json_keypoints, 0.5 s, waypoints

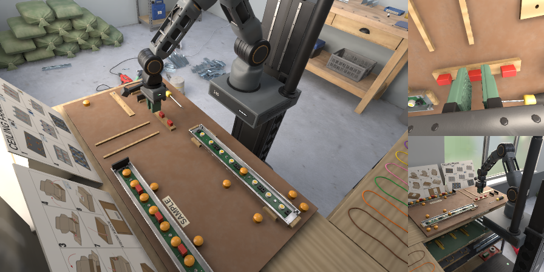R 491 -74 87, 0 1 -100, 0 -100 -1, 18. Base. Camera 850 581 680, -50 -50 -71, -77 64 9
{"arm": {"points": [491.0, -75.3, 207.5, 491.4, -55.1, 87.7, 491.4, -92.8, 87.3]}, "base": [0.0, 0.0, 0.000]}

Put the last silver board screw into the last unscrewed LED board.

{"arm": {"points": [544.2, -260.1, 199.9, 544.8, -241.3, 79.9, 544.8, -279.0, 79.9]}}
